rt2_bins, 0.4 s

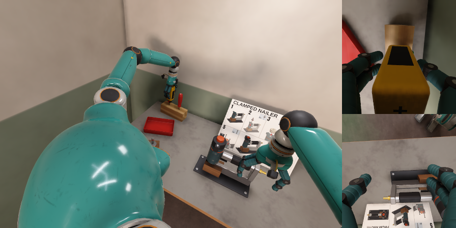R 444 -143 284, 0 0 -100, -63 78 0, 92, tips 0 -55 145, 12 54 147, -12 54 147. L 457 612 158, 0 1 -100, 83 55 0, 53, tips 0 37 146, 12 -33 147, -12 -33 147. Base. Camera 29 -291 754, 35 71 -61, 92 -38 8

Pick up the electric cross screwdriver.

0 128 128 128 128 128 128 70 128 128 128 128 128 128 128 128 128 128 128 128 128 128 128 177 128 123 128 128 133 128 128 133 128 128 128 128
